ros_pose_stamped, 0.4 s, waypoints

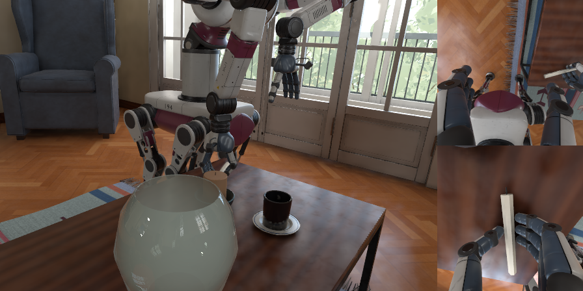R 416 -333 18, 0 0 -100, -92 -39 -1, 19, tips 0 -20 145, 23 17 146, 0 17 146, -23 17 146. L 459 -35 247, 0 0 -100, 0 -100 0, 126, tips 0 76 145, 23 -74 147, 0 -74 147, -23 -74 147. Camera 1004 -1091 424, -59 75 -31, 78 63 5
right_pose: {position: {x: 0.4163, y: -0.3329, z: 0.0176}, orientation: {x: -0.835, y: 0.550, z: -0.001, w: 0.002}}
right_gripper: {position: 0.0190}
right_thumb: {thumb_x: 0.0000, thumb_y: -0.0199, thumb_z: 0.1448}
right_index: {index_x: 0.0230, index_y: 0.0172, index_z: 0.1464}
right_middle: {middle_x: 0.0000, middle_y: 0.0168, middle_z: 0.1464}
right_ring: {ring_x: -0.0230, ring_y: 0.0173, ring_z: 0.1464}
left_pose: {position: {x: 0.4591, y: -0.0350, z: 0.2474}, orientation: {x: 1.000, y: 0.000, z: 0.001, w: 0.000}}
left_gripper: {position: 0.1261}
left_thumb: {thumb_x: 0.0000, thumb_y: 0.0757, thumb_z: 0.1449}
left_index: {index_x: 0.0230, index_y: -0.0741, index_z: 0.1465}
left_middle: {middle_x: 0.0000, middle_y: -0.0741, middle_z: 0.1465}
left_ring: {ring_x: -0.0230, ring_y: -0.0741, ring_z: 0.1465}

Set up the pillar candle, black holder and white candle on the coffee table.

right_pose: {position: {x: 0.4164, y: -0.3331, z: 0.0154}, orientation: {x: -0.835, y: 0.550, z: -0.002, w: 0.003}}
right_gripper: {position: 0.0008}
right_thumb: {thumb_x: 0.0000, thumb_y: -0.0189, thumb_z: 0.1440}
right_index: {index_x: 0.0230, index_y: 0.0108, index_z: 0.1464}
right_middle: {middle_x: 0.0000, middle_y: 0.0105, middle_z: 0.1465}
right_ring: {ring_x: -0.0230, ring_y: 0.0104, ring_z: 0.1464}
left_pose: {position: {x: 0.4598, y: -0.0354, z: 0.2472}, orientation: {x: 1.000, y: 0.001, z: 0.000, w: 0.000}}
